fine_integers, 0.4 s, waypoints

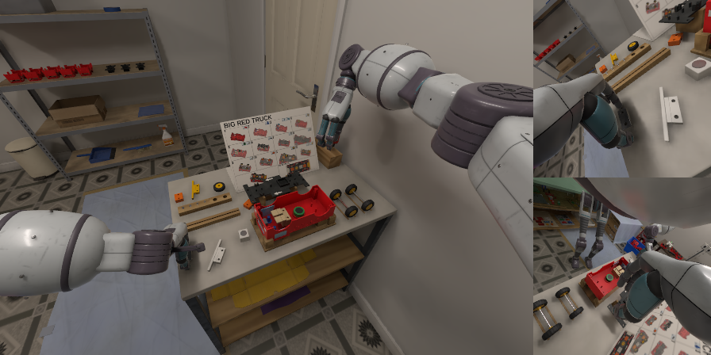R 851 -209 269, 0 0 -100, -76 65 0, 41, tips 21 27 153, 34 88 154, 9 89 154. L 554 272 20, 1 -1 -100, -95 -31 -1, 41, tips 22 -16 153, 22 -100 155, 9 -54 93. Base. Camera 195 2 662, 76 2 -66, 2 -100 0
85082,-20926,26918,13200,-28463,-11,4089,2140,2712,15290,3372,8830,15431,925,8853,15392,55362,27151,2023,-25443,18374,-239,4101,2161,-1583,15308,2159,-10007,15466,861,-5442,9275,0,0,0

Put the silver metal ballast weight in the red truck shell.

85092,-20919,26897,13199,-28460,-12,4118,2189,2655,15338,3372,8832,15429,926,8856,15387,55383,27203,1590,-25442,18370,-237,2605,2122,-1967,15294,2155,-9623,15462,861,-5366,9283,-11,-9,2
